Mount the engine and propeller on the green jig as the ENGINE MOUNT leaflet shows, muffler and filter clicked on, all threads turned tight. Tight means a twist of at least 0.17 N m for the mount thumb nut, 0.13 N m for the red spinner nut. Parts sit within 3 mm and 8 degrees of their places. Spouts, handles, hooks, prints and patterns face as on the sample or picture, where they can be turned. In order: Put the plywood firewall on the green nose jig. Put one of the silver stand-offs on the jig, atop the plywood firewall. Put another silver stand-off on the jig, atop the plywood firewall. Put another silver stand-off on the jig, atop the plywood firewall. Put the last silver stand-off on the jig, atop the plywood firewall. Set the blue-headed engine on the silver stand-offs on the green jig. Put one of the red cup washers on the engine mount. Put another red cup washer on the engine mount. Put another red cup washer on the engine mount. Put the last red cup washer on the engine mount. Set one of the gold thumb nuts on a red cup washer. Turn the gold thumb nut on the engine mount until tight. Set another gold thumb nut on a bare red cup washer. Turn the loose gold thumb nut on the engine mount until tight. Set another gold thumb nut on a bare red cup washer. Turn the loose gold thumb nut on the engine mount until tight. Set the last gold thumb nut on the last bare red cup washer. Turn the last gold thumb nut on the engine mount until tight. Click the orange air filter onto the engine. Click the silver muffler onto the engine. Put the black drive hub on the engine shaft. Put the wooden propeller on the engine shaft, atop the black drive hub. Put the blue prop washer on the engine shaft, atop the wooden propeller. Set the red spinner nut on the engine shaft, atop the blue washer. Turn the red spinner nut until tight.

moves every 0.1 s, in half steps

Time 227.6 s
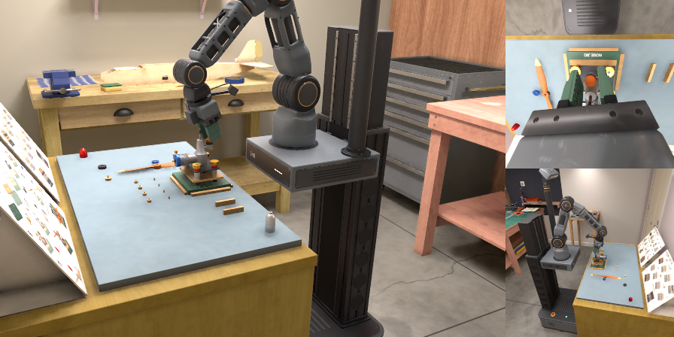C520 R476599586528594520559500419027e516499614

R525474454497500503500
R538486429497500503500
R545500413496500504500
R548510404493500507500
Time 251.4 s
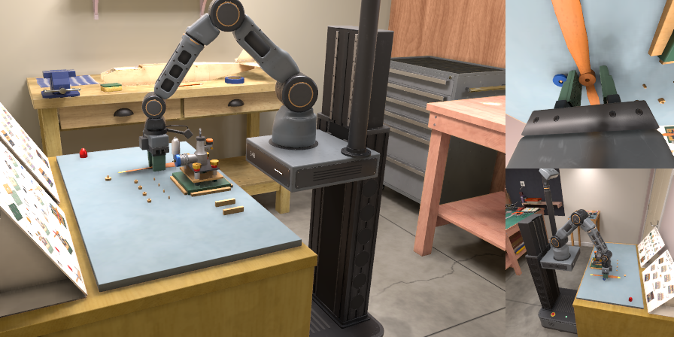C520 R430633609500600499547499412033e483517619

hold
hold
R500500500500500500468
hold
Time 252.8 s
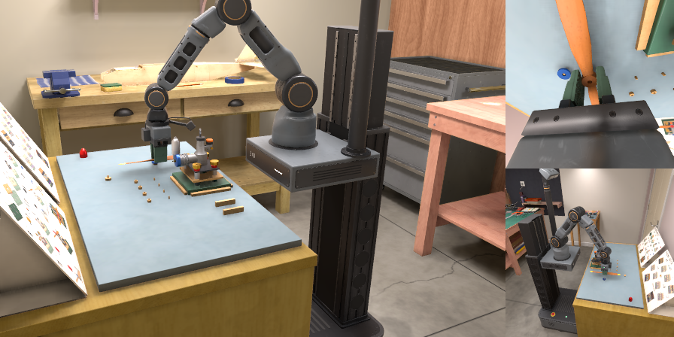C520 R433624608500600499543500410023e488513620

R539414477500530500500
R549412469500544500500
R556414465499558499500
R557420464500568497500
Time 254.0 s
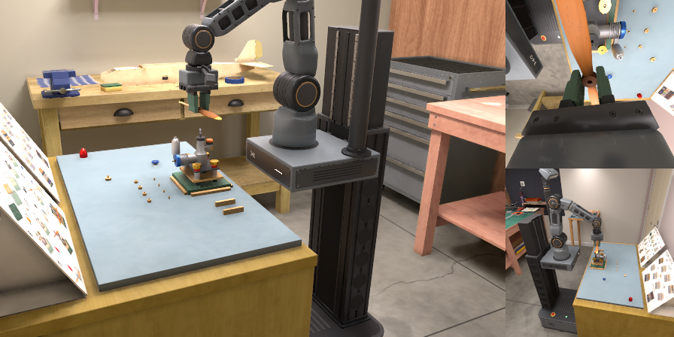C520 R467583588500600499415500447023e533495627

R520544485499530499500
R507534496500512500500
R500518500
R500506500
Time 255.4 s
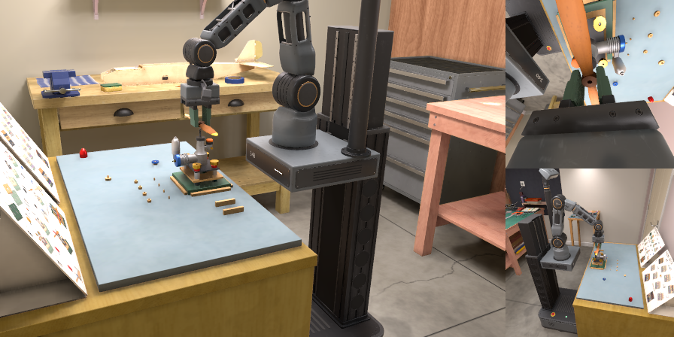C520 R467590582500600500411500455023e528496623

R499508496
R500508500
R500510500
R500522500
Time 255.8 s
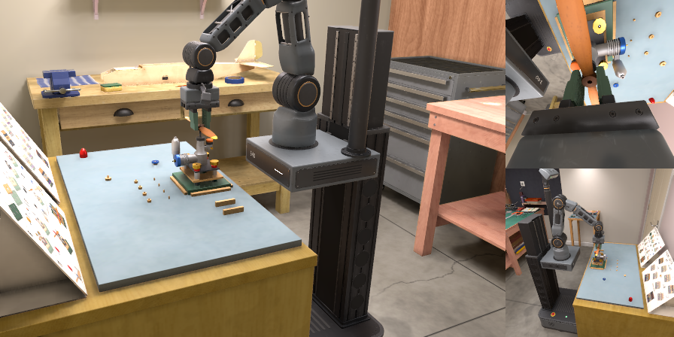C520 R467592582500600500410500456023e527496622

R500532500
R500528500
R500516500
R500508500
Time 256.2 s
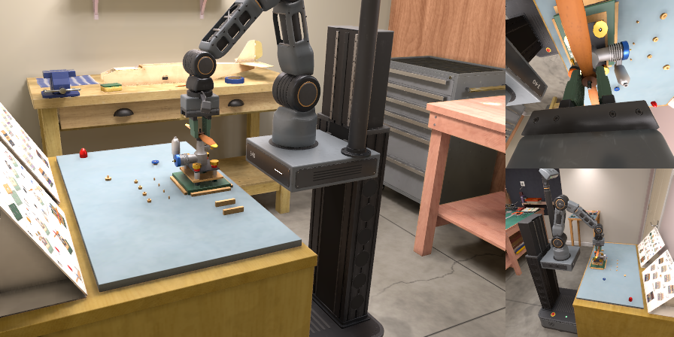C520 R467598582500600500410500456023e524497620

hold
hold
R500500500500500500510
R500500500500500500508
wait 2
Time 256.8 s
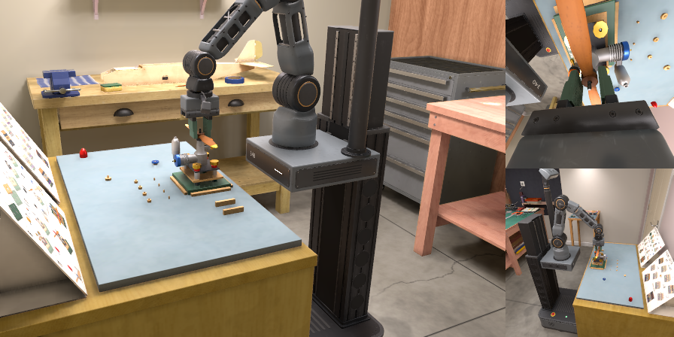C520 R467598582500600500410500456031e524497620

R500498500
R500488500
R497474503499498499500
R485458513496496499500
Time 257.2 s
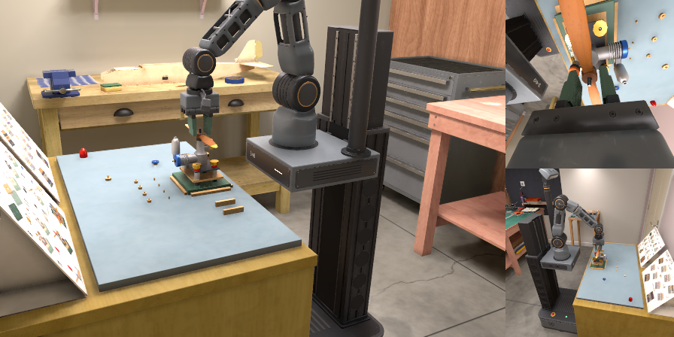C520 R467595582501600499411500455031e525496621

R469450526494496497506
R449470545491492495500
R433498558486486492500
R428520564483484489500
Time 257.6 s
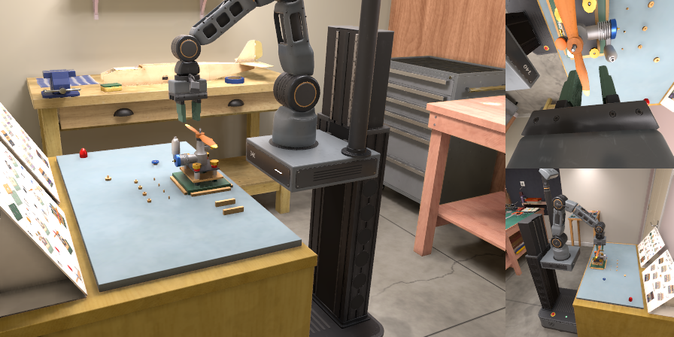C520 R457589590505600492414500449035e522497623

R428528564483482489500
R430532564481482488500
R433534563480480486500
R438542562481480488500
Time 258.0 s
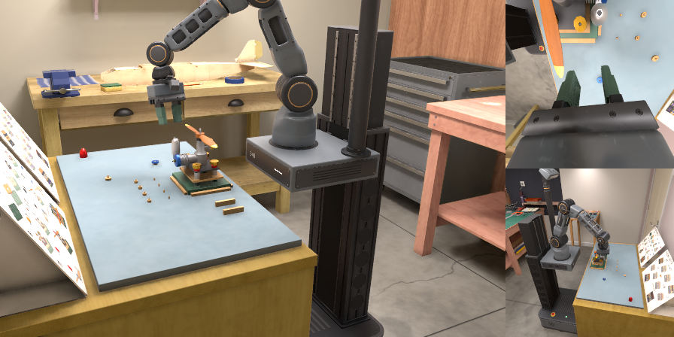C520 R441595604517596479422500438037e505502625

R440552559484482488500
R453568549487484488500
R467582537490488490500
R481584523493492493500
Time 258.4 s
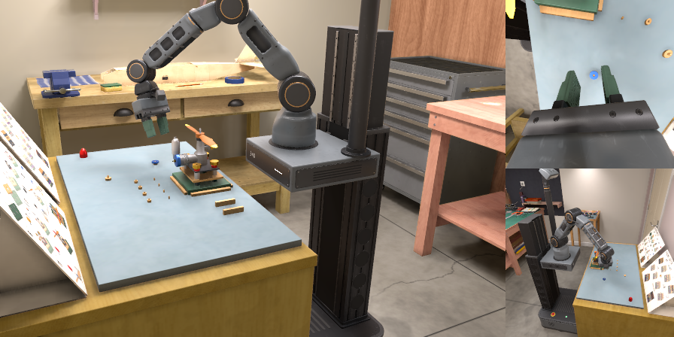C520 R430610615529591471429500429037e485514629

R492578509
R497558503499498499500
R500534500
R500516500
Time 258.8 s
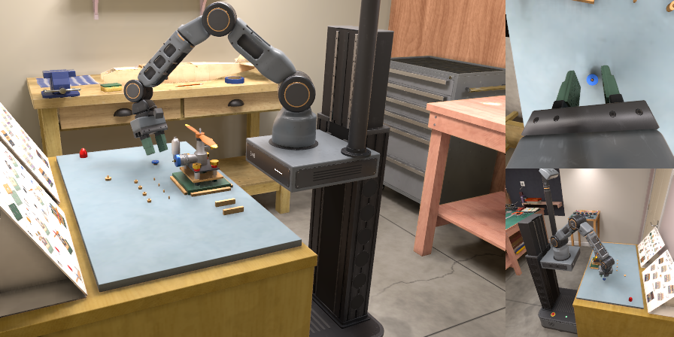C520 R429623616531590470431500428037e478522630

hold
hold
hold
hold
R500506500
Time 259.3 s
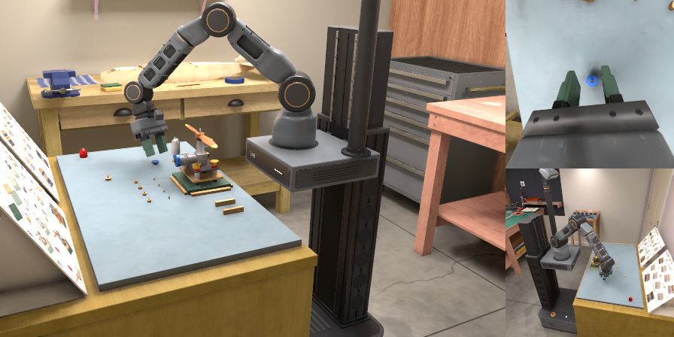C520 R429624616531590470431500428037e478522630

R500514500
R500520500
R500522500
R500520500
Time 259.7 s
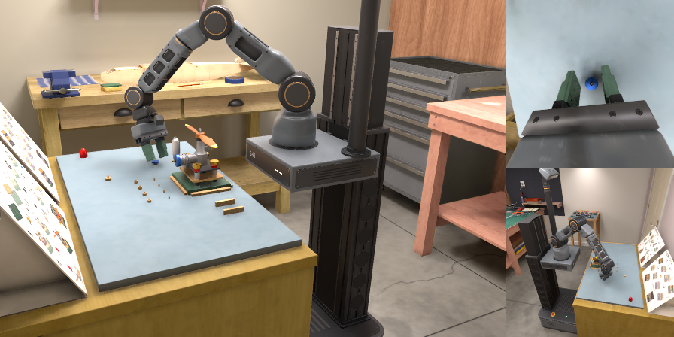C520 R429628616531590470431500428037e476524630

R500514500
R500506500
hold
R500500500500500500463
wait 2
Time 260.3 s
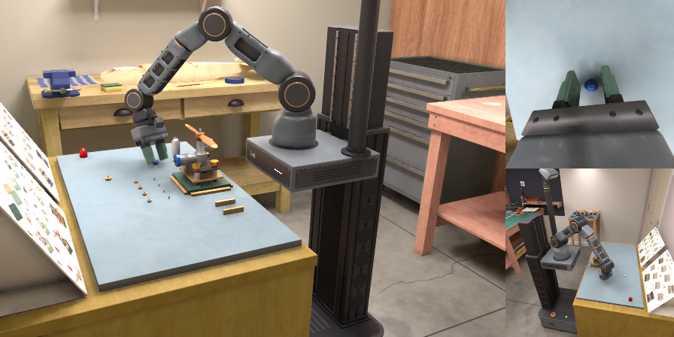C520 R429629616531590470431500428037e475525630

hold
hold
hold
hold
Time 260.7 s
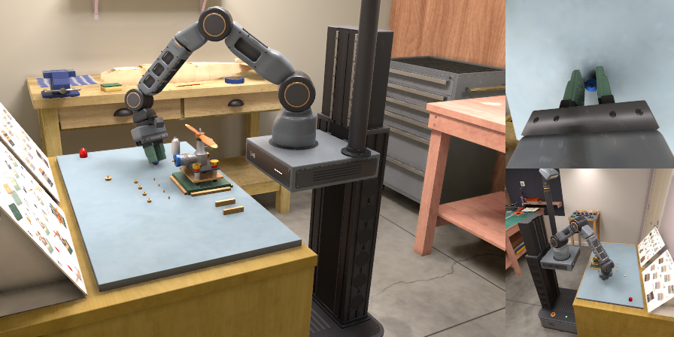C520 R429629616531590470431500428022e475525630

hold
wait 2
R500490500
R500482500
R500474500
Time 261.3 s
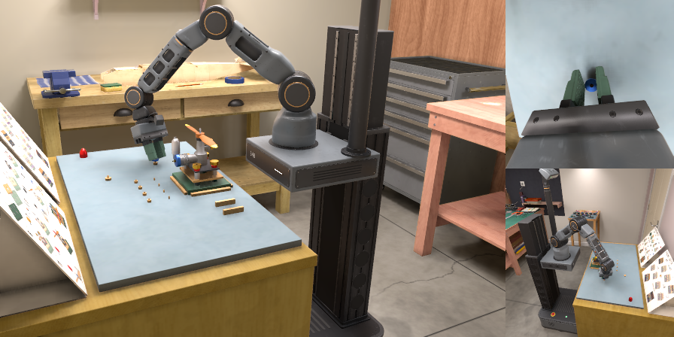C520 R429627616531590470431500428022e476524630

R501468499500498500500
R508446494500496500500
R517424486500496500500
R528412471500492500500
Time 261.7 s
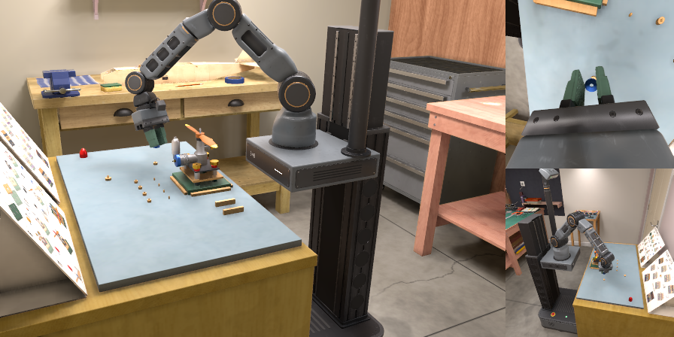C520 R432613614531590471433500426022e482517629

R540414458500486500500
R554424447500482500500
R561434439499480499500
R562440435499478499500
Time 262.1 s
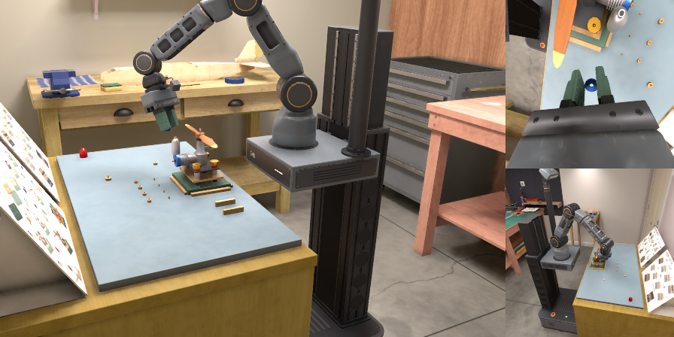C520 R444597602535591476444499417022e496507625

R565442432500478497500
R567444434500480497500
R565448435499482499500
R562464435500486500500
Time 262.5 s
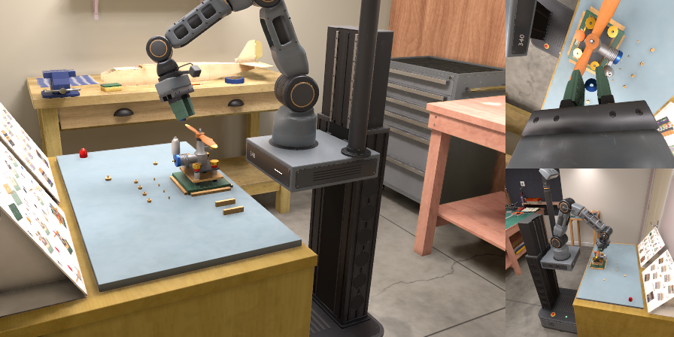C520 R458585588538590481457500410022e509500621

R557484441500490500500
R536506460499494499500
R514518483
R503516497
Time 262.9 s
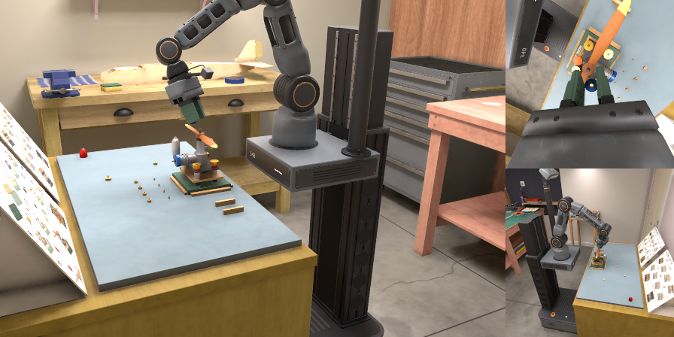C520 R465587581540590482460500408022e514499619

hold
hold
hold
R499500499500498500500
hold
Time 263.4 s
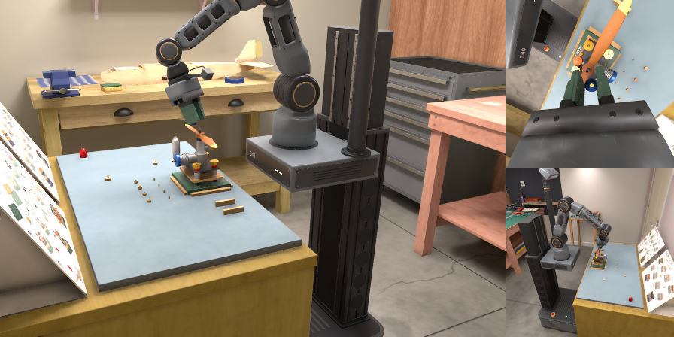C520 R465587581540590483460500408022e513499619

hold
hold
R511502500
R523504497
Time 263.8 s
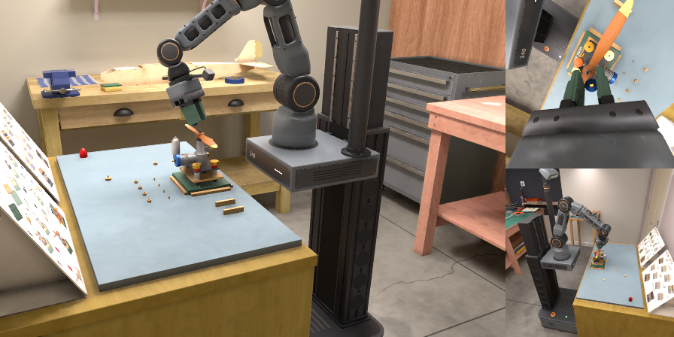C520 R467587581540590483461500408022e514499619

R527506495
R524506495
R513508496
R504508499
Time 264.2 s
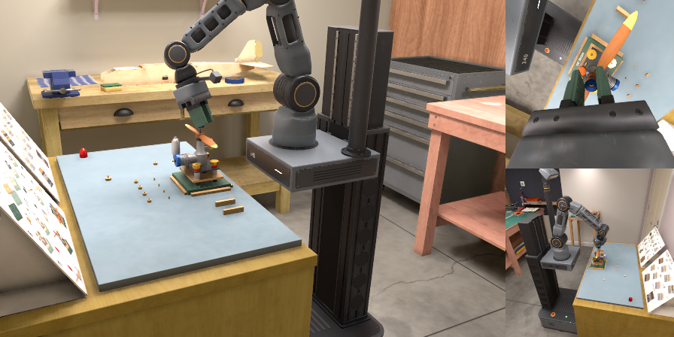C520 R471589580539590483461500408022e517498620

R500510500
R500510500
R500514500
R500516500
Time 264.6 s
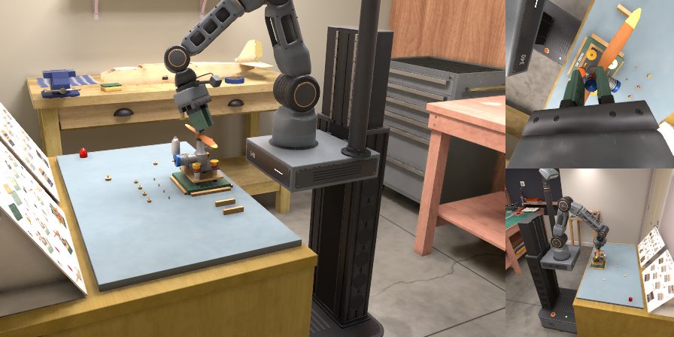C520 R471592580540590483461500408022e515499619

R500512500
R500508500
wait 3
R500500500500500500510
R500500500500500500509
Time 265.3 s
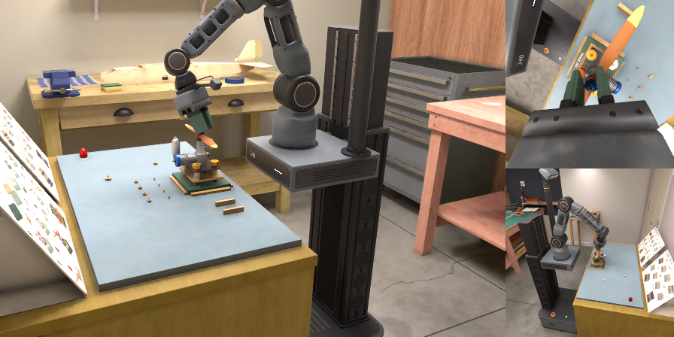C520 R471593580540590483461500408022e514499619

hold
hold
hold
hold
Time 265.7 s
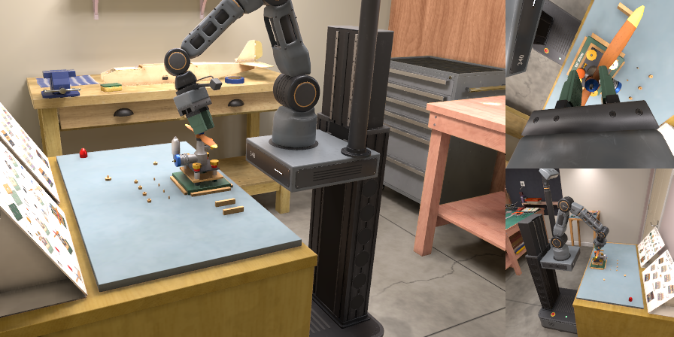C520 R471593580540590483461500408031e514499618

R497494500
R494484503500502500500
R478482512500506500509
R450492524500510500500
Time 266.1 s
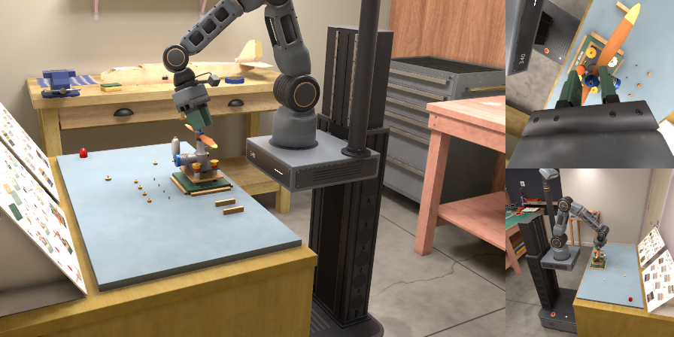C520 R469590581539590482459500409031e514499619

R424504533500514500500
R412510540500520500500
R407514541500528500500
R403516540501536501500
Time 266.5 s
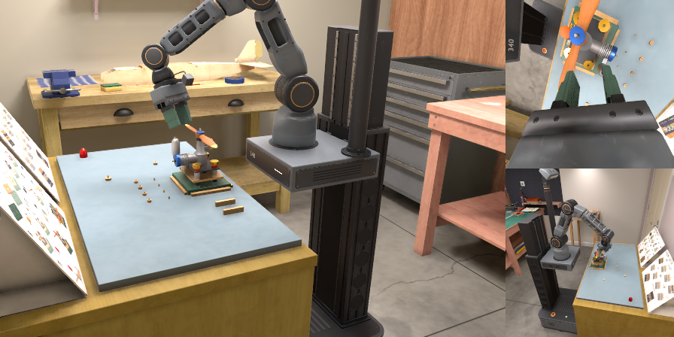C520 R451592589536590476446500416040e503503620

R399516539501546501500
R400514537500556500500
R399514539499564501500
R399516539500570503500
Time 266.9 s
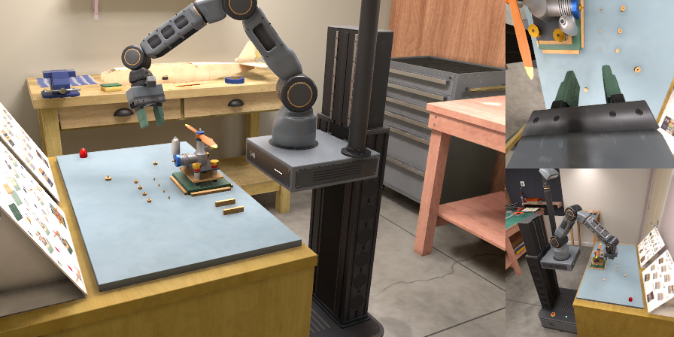C520 R428595597524590464417500444040e491510624

R400514540501572501500
R399514541500574500500
R399514544500574500500
R400514549501572501500
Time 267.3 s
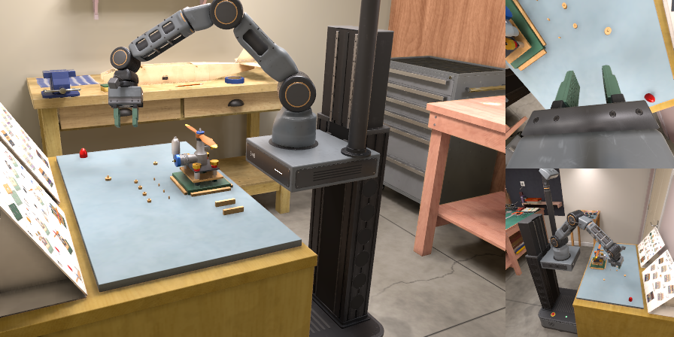C520 R407599606503590457400501494040e482517629

R401512551500568503500
R403512551500562503500
R403514554501556501500
R405514556501550501500
